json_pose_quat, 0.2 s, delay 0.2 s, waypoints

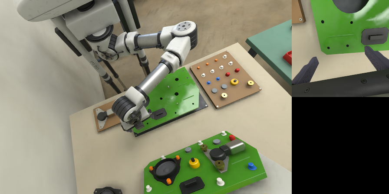R 616 -10 93, -1 0 -100, -12 99 0, 110. Base. Camera 800 76 705, -44 -2 -90, 37 91 -20
{"arm": {"position": [0.616, -0.010, 0.093], "rotation": [0.002, 0.061, -0.998, -0.001], "gripper": 0.110}, "base": [0.000, 0.000, 0.000]}

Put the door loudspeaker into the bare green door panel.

{"arm": {"position": [0.658, -0.099, 0.096], "rotation": [0.002, 0.127, -0.992, -0.001]}}
